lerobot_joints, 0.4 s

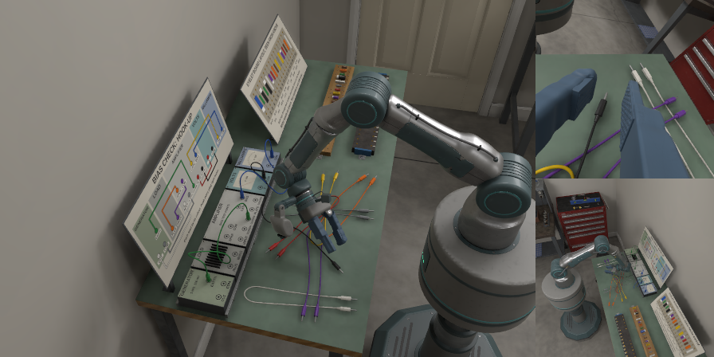R joints 0 57 97 33 81 2, 428 130 86, -68 54 -50, 51 84 21, 32. Torso joints 267. Base. Camera 252 995 1328, 26 -63 -73, -94 -33 -5
{"j1.pos": 0.3, "j2.pos": 56.8, "j3.pos": 97.0, "j4.pos": 32.6, "j5.pos": 81.1, "j6.pos": 1.9, "grip.pos": 36, "t1.pos": 267.1, "forward.pos": 0.0, "left.pos": 0.0, "turn_left.pos": 0.0}

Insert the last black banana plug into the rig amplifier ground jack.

{"j1.pos": 0.3, "j2.pos": 65.8, "j3.pos": 90.8, "j4.pos": 33.3, "j5.pos": 85.1, "j6.pos": 4.1, "grip.pos": 36, "t1.pos": 267.2, "forward.pos": 0.0, "left.pos": 0.0, "turn_left.pos": 0.0}
